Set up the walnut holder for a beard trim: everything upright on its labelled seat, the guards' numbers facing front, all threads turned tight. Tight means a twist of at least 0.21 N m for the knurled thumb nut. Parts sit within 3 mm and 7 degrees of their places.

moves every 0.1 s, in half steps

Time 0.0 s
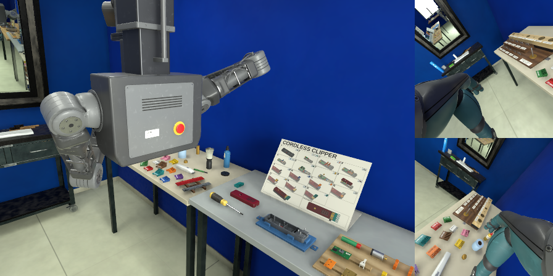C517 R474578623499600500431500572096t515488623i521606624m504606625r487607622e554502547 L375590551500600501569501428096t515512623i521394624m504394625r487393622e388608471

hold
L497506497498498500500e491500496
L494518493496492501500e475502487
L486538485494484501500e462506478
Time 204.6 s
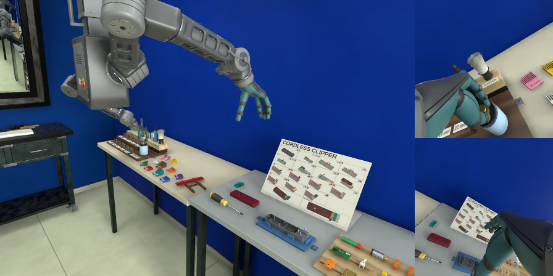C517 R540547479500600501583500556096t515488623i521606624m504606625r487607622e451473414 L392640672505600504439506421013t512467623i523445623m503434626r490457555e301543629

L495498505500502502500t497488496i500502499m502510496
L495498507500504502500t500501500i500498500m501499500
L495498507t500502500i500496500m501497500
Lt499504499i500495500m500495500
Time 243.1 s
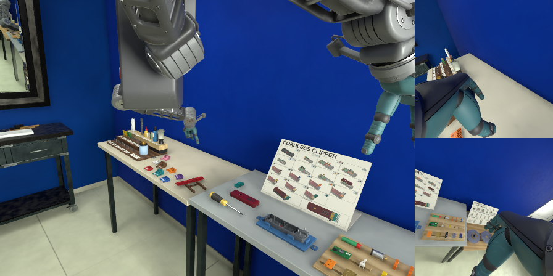C517 R583531356500600501597500523096t515488623i521606624m504606625r487607622e476457326 L484616620533593515546498411037t515489625i515418625m506456574r490460566e400545554

hold
hold
L500502498t500499500i500501500
L500508490497500505500t500495500i500505500
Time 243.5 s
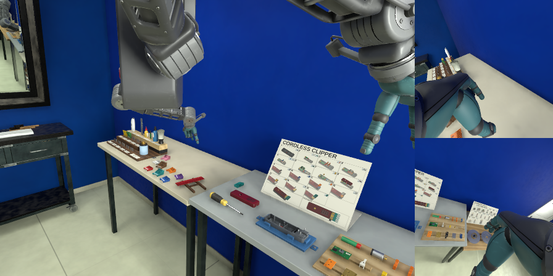C517 R582531356500600501597500523096t515488623i521606624m504606625r487607622e476457327 L483616620533593515546498411037t515489625i515418625m506456574r490460566e400545554

L499516480494498510500
L502528463490498519500t500496500i500504500
L500540445487498525500i500503500
L501548434484496530500t500494499i501507499m500500498r500500499e536524512
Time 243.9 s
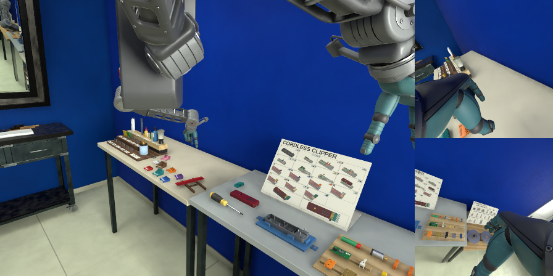C517 R583531356500600501597500523096t515488623i521606624m504606625r487607622e476457326 L483622613521597510548498412029t515484625i515423625m506456574r490460566e403548554

L503550432483496533500t500498500i500502500m500500499r500500501
L503550432481496535500i500498500m500500501r500500501
L502552430481496533500t500502500m500500501
L502554430481496533500
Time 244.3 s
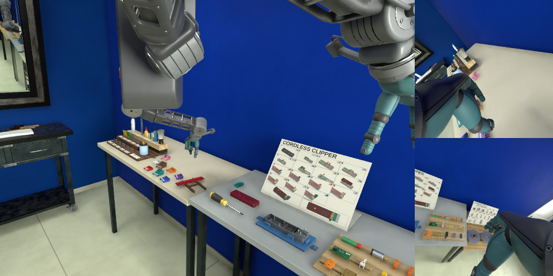C517 R583531356500600501597500523096t515488623i521606624m504606625r487607622e476457326 L482633598498600498551499414027t515482624i515424625m506456574r490460566e412555555

L502554430483496533500
L505554431483496533500e561538490
L503554432483498533500
L503552442484498528500
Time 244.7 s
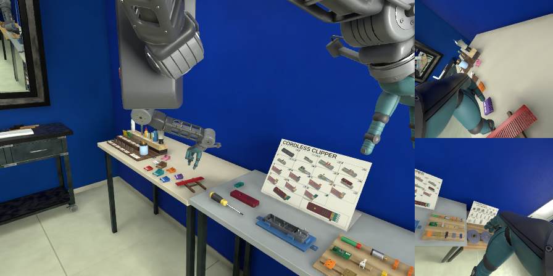C517 R583531356500600501597500523096t515488623i521606624m504606625r487607622e476457326 L482644583475596485553501415028t515483624i515424625m506456574r490460566e425563553

L503552450487498523500
L503542469491498514500
L503528485495498507500
L499514496
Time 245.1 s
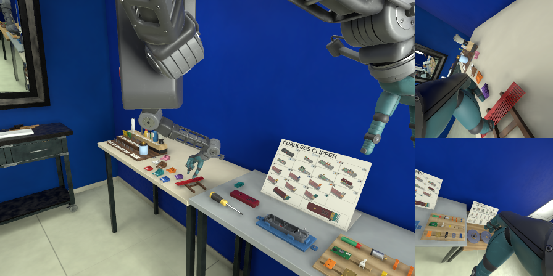C517 R583531356500600501597500523096t515488623i521606624m504606625r487607622e476457326 L482653575464591479554502416028t515483624i515424625m506456574r490460566e433567549

hold
hold
hold
L500508502
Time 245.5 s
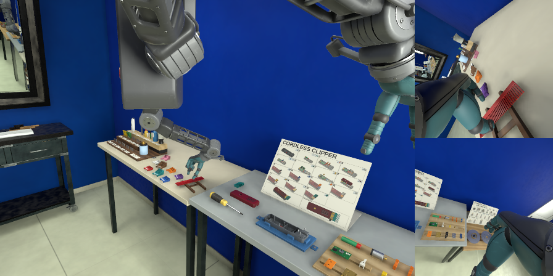C517 R583531356500600501597500523096t515488623i521606624m504606625r487607622e476457326 L482653575464591478554502416028t515483624i515424625m506456574r490460566e434567549

L500518502
L500528500500500498500
L500534500
L498532500
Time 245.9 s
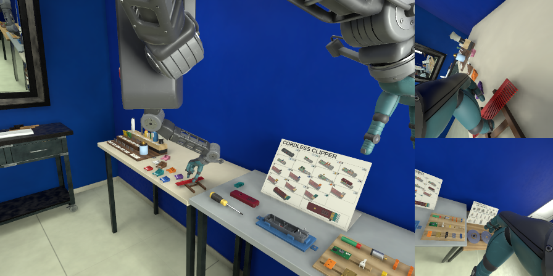C517 R583531356500600501597500523096t515488623i521606624m504606625r487607622e476457326 L482660575464591478554501416028t515483624i515424625m506456574r490460566e436568548

L500524500
L500512500
hold
hold
Lt502494500i500505500
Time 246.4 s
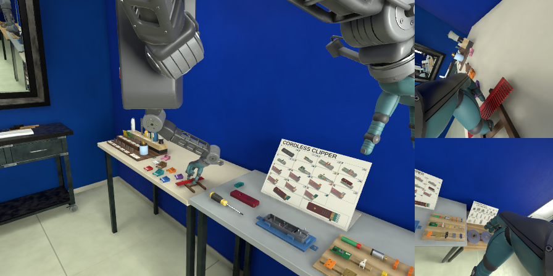C517 R583531356500600501597500523096t515488623i521606624m504606625r487607622e476457326 L482662575464591478554501416027t514483624i515424625m506456574r490460566e437569547

Lt502498500i500501500
Lt501494500i500505500m500500498r500500498
Lt502491499i501507499m500500497r500500497
Lm500500497r500500497
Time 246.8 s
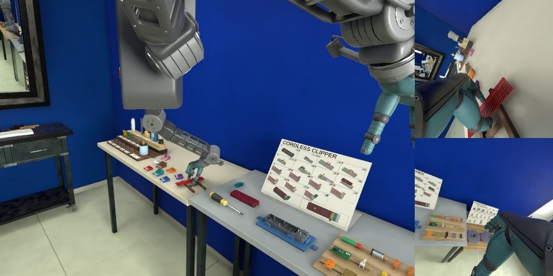C517 R583531356500600501597500523096t515488623i521606624m504606625r487607622e476457326 L482662575464591478554501416019t515477624i516429625m506456572r490460564e437569547

Lt501494499i500505499m500500497r500500497
Lt501496500i500503500m500500497r500500497
Lt500496500i500504500m500500497r500500497
Li500505499m500500497r500499498
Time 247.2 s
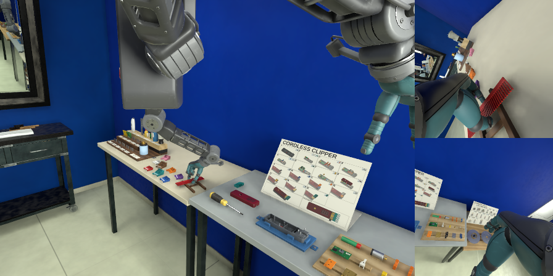C517 R583531356500600501597500523096t515488623i521606624m504606625r487607622e476457326 L482662575464591478554501416019t515477624i515429625m506456568r490460560e437569547

Lt500494499i500506499r500499498
L500498500
L500490500i501506499r500499499
L498482502502500500500m500499499
L494466510503500495500t501493499
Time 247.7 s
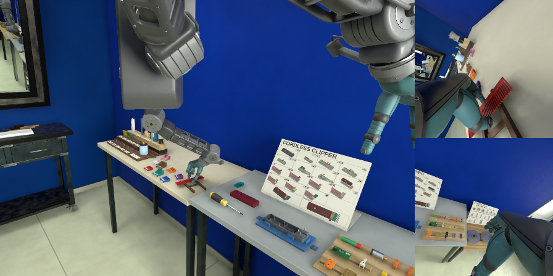C517 R583531356500600501597500523096t515488623i521606624m504606625r487607622e476457326 L482660576465591479554501416019t514477624i515430625m506456566r490458559e436569547

L486450518506498490500r500500499e451480519
L473440535511498483500i501507499m500500499
L464436549515496476500
L455436555518496471500t500493499i500508499m500500499r500499499
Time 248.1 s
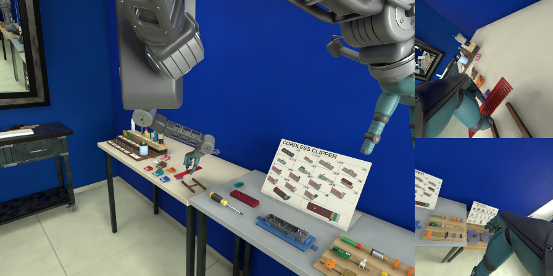C517 R583531356500600501597500523096t515488623i521606624m504606625r487607622e476457326 L478648582476596485555501417019t515476624i516430625m506455565r490458558e423563551

L454436560520496471500
L454436560522496470500m500500499
L457436561522496468500
L454438560520496469500
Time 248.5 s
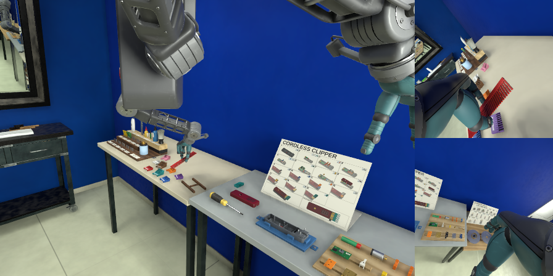C517 R583531356500600501597500523096t515488623i521606624m504606625r487607622e476457326 L469635596498600499558501419019t514477624i515430626m506455564r490457557e404551552

L456438559520494469500e430440481
L456438559520494469500e436444470
L456438559522496468500e448468436
L456440559522496468500e463496402
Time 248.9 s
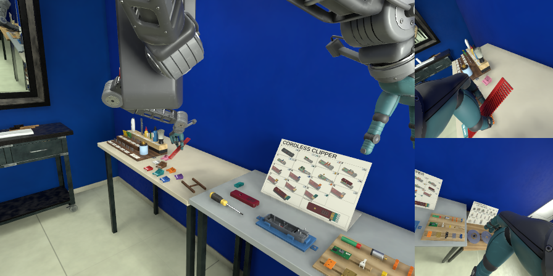C517 R583531356500600501597500523096t515488623i521606624m504606625r487607622e476457326 L461622609520597513561498420019t514477624i515430626m506455564r490457557e391540544

L456442557522494468500e481516389
L458442559520494471500e491514408
L459446554519496473500e497508431
L471458542516498478500
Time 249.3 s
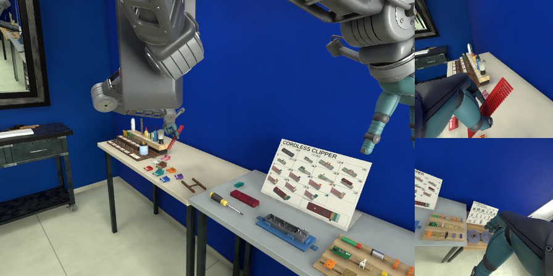C517 R583531356500600501597500523096t515488623i521606624m504606625r487607622e476457326 L453609621539588526563496422019t514477624i515430626m506455564r490457557e388542526

L480474527511498485500
L491486514506498492500
hold
hold
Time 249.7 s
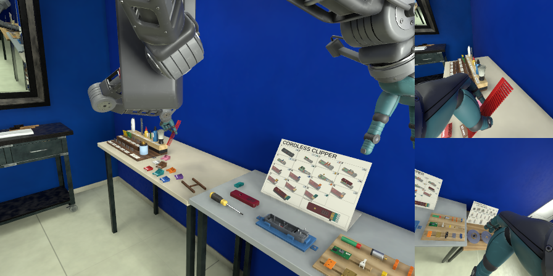C517 R583531356500600501597500523096t515488623i521606624m504606625r487607622e476457326 L450605625545584531563495423019t514477624i515430626m506455564r490457557e387542523

hold
hold
B499501500
Lt500492498i502507498 B497505500
B493512500
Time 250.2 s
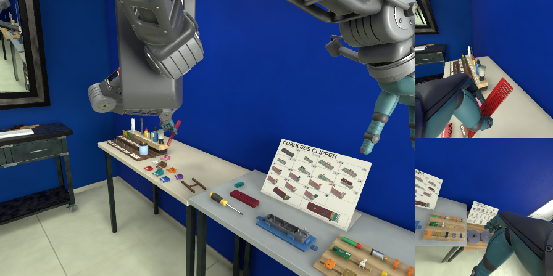C517 R582531357500600501597500523096t515488623i521606624m504606625r487607622e476457327 L450605625544584531563495423019t514477624i515430625m506455564r490457557e387542524

B488521500
B482530500
B477538499
B474545499
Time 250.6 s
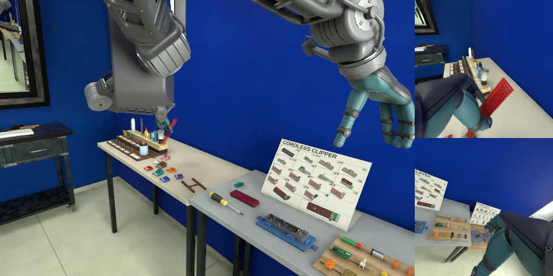C517 R573531366500600501597500523096t515488623i521606624m504606625r487607622e467457336 L441605635544584531563496423019t514476624i516430625m506455564r490457557e378542533

B471551499
B467555499
B464559499
B464561499
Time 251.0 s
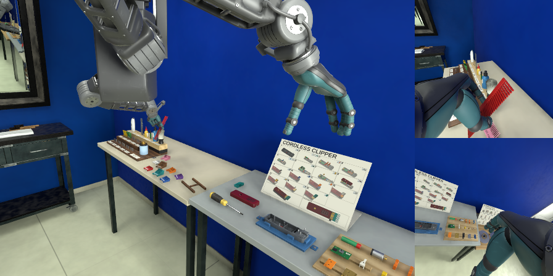C517 R554531384500600501597500522096t515488623i521606624m504606625r487607622e448457355 L423605654544584531563496422019t514476624i516430625m506455564r490457557e360542552

B464562499
B464561499
B464559500
B466556500
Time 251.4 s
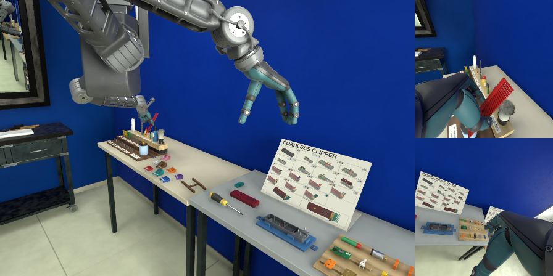C517 R534531406500600501598500522096t515488623i521606624m504606625r487607622e427457376 L403605675545584531563496422019t514476624i516430625m506455564r490457557e340542574

B470551499
B473546499
B477539499
B481531500
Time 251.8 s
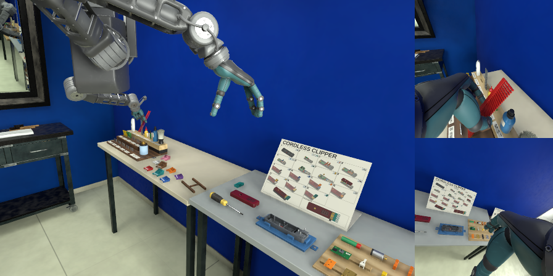C517 R517532422500600501598500522096t515488623i521606624m504606625r487607622e411457393 L387605692545584531563496422019t514476624i516430625m506455564r490457557e324542590

B486522500
B492514500
hold
hold
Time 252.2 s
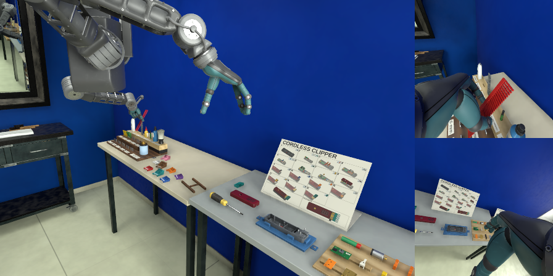C517 R512532428500600501598500522096t515488623i521606624m504606625r487607622e406457399 L382605698545584531562496422019t514476624i516430625m506455564r490457557e319542596

Lt502492499i500507499
hold
hold
hold
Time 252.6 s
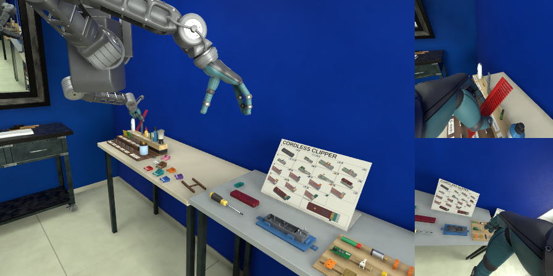C517 R513531427500600501598500522096t515488623i521606624m504606625r487607622e406457398 L383605697545584531563496422018t515476624i515429625m506455564r490457557e319542596

R500502500 L500502500
R500512500e500512500 L500512500e500512500
R500528500e500528500 L500528500e500528500
R500544500e500542500 L500544500e500542500
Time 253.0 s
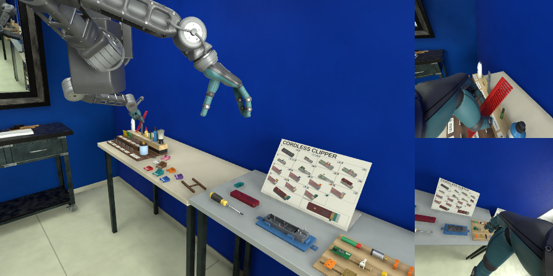C517 R512534427500600501598500522096t515488623i521606624m504606625r487607622e406460398 L382608697545584531563496422018t515476624i515429625m506455564r490457557e319544596

R500552500e502546500 L500550500e502548500
R500552500e502546500 L500552500e504550499
R500546500e500544500 L500546500e502546500
R500532500e496542501 L500532500e496538501
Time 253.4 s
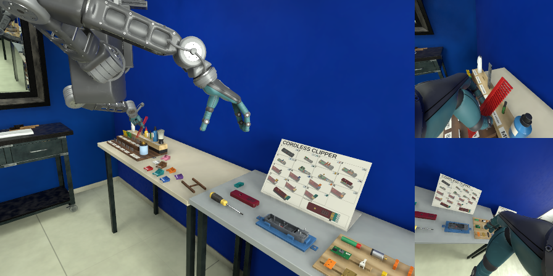C517 R512544427500600501598500522096t515488623i521606624m504606625r487607622e407469398 L382618697545584531563496422018t515476624i515429625m506455564r490457557e319554595

Lt500493498i501508498
hold
hold
hold
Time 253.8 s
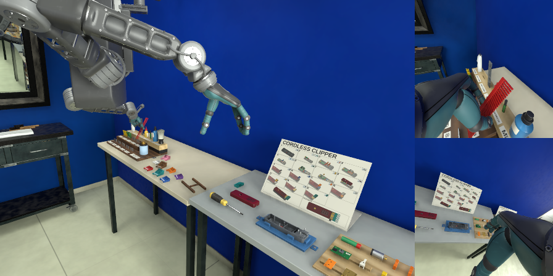C517 R512546427500600501598500522096t515488623i521606624m504606625r487607622e406472398 L382620697545584531563496422019t514476624i515430625m506455564r490457557e319557596

hold
L492492508503500495500
L484482520506498490500
L471468535512496483500
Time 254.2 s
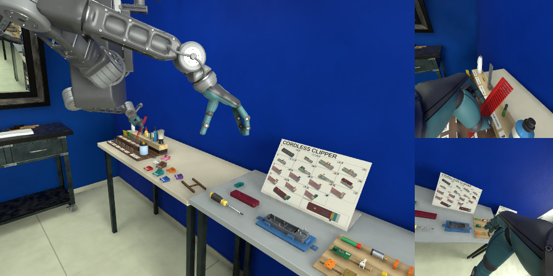C517 R512546427500600501598500522096t515488623i521606624m504606625r487607622e406472398 L381618700548581534563495422019t514476624i515430625m506455564r490457557e318556595

L462454550517496476500
L456446557518496471500e487482495
L455440562520496469500e488484501
L453440564522494468500e493490504
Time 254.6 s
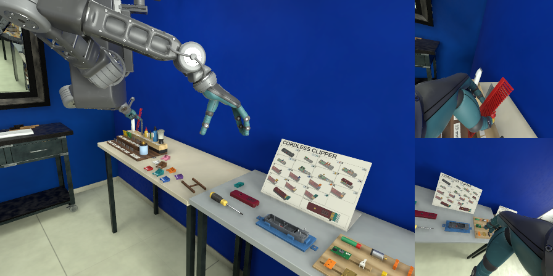C517 R512547427500600501598500522096t515488623i521606624m504606625r487607622e406472398 L372606713562564545564492423019t514476624i515430625m506455564r490457557e316553594

L453442562522494468500
L455442564522494468500
L455442564522494468500
L455444564522494470500
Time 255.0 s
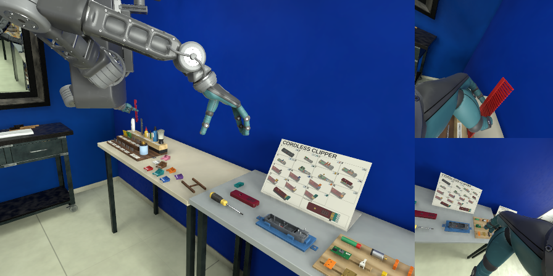C517 R512546427500600501598500522096t515488623i521606624m504606625r487607622e406472398 L363593726572541555564489424019t514476624i515430625m506455564r490457557e316552596

L455448564520494471500
L455462564520494469500
L457482561520494469500
L463516552519494473500
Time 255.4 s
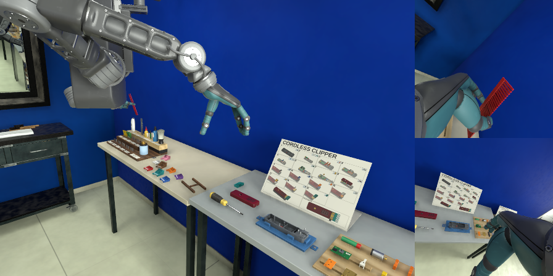C517 R512547427500600501598500522096t515488623i521606624m504606625r487607622e406472398 L354585739577516562564485425019t514476624i515430625m506455564r490457557e318554603

L471546544516496480500
L478576530511496485500
L484594522506498490500
L489606515505498493500
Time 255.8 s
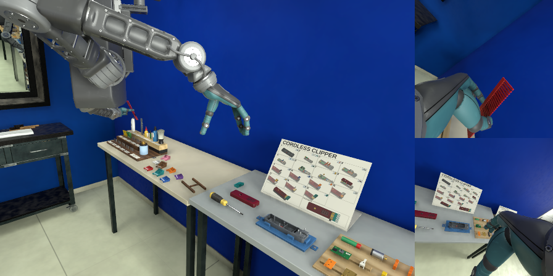C517 R512546427500600501598500522096t515488623i521606624m504606625r487607622e406472398 L350601745577504564563484424019t514476624i515430625m506455564r490457557e326562612

L491606514505498493500e563538553
L492600512503498495500
L494586510502498498500
L493558506
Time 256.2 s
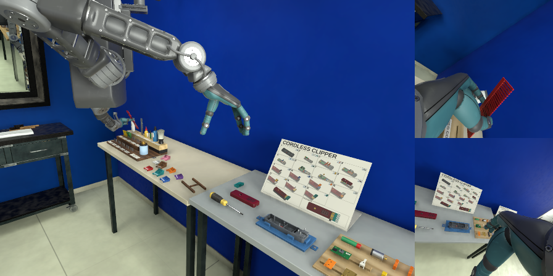C517 R512547427500600501598500522096t515488623i521606624m504606625r487607622e406472398 L349620748577499564563483424019t514476624i515430625m506455564r490457557e339568624

L496534501
L498518498
L498506500
hold
